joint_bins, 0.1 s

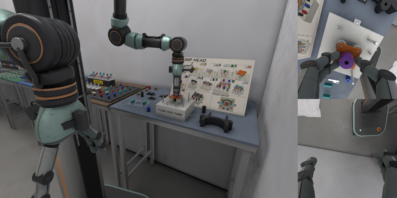R joints -44 19 125 14 -80 -79, 182 -290 137, 0 0 -100, 0 100 0, 126, tips 0 -75 146, 12 74 147, -12 74 147. L joints -23 18 110 17 -86 102, 292 313 118, 0 0 -100, 10 -100 0, 31, tips 0 24 146, 12 -23 147, -12 -24 147. Torso joints 945. Base. Camera 392 -471 374, -28 89 -35, 95 30 -2

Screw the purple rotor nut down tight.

128 128 128 128 128 128 255 128 128 128 128 128 128 128 128 128 128 129 128 129 128 170 62 128 128 128 128 128 128 128 128 128 128 128 128 128
